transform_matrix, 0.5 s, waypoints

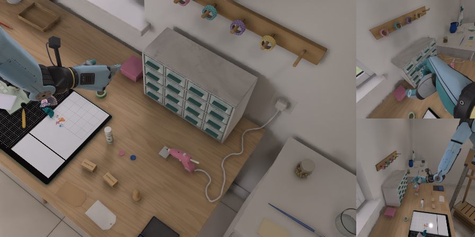R 805 -307 333, 76 -27 -59, -33 -94 0, 41, tips 15 8 124, 15 85 125, 6 44 74, -10 40 66, -22 39 60. Camera 107 -367 1173, 49 -13 -86, -17 -98 6
matrix: 0.558 -0.335 0.760 0.805 -0.194 -0.942 -0.272 -0.307 0.807 0.004 -0.591 0.333; gripper: 0.041; thumb: 0.015 0.008 0.124; index: 0.015 0.085 0.125; middle: 0.006 0.044 0.074; ring: -0.010 0.040 0.066; little: -0.022 0.039 0.060

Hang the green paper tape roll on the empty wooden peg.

matrix: 0.603 0.000 0.797 0.907 0.001 -1.000 -0.002 -0.265 0.797 0.002 -0.603 0.174; gripper: 0.040; middle: 0.006 0.044 0.075; little: -0.021 0.039 0.060
